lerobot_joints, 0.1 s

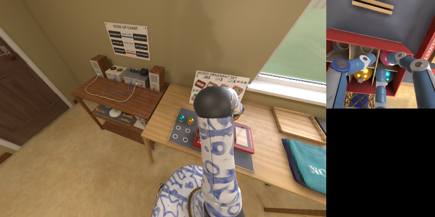R joints -44 37 -58 118 43 45 67, 474 -30 115, 6 -4 -100, -29 -96 2, 22, tips 0 -18 147, 17 10 147, -15 9 147. Torso joints 499. Base. Camera 13 179 760, 61 24 -75, 36 -93 0
{"j1.pos": -43.6, "j2.pos": 37.2, "j3.pos": -58.2, "j4.pos": 117.5, "j5.pos": 43.1, "j6.pos": 45.1, "j7.pos": 67.3, "grip.pos": 15, "thumb_x.pos": 0.0, "thumb_y.pos": -18.4, "thumb_z.pos": 146.8, "index_x.pos": 17.1, "index_y.pos": 10.5, "index_z.pos": 147.2, "middle_x.pos": -15.4, "middle_y.pos": 9.1, "middle_z.pos": 146.6, "t1.pos": 498.7, "forward.pos": 0.0, "left.pos": 0.0, "turn_left.pos": 0.0}

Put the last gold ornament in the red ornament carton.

{"j1.pos": -47.4, "j2.pos": 40.3, "j3.pos": -57.9, "j4.pos": 112.3, "j5.pos": 43.4, "j6.pos": 49.4, "j7.pos": 76.9, "grip.pos": 17, "thumb_x.pos": 0.0, "thumb_y.pos": -19.5, "thumb_z.pos": 146.8, "index_x.pos": 16.2, "index_y.pos": 10.0, "index_z.pos": 147.0, "middle_x.pos": -16.7, "middle_y.pos": 9.4, "middle_z.pos": 147.0, "t1.pos": 498.7, "forward.pos": 0.2, "left.pos": 0.2, "turn_left.pos": 0.0}
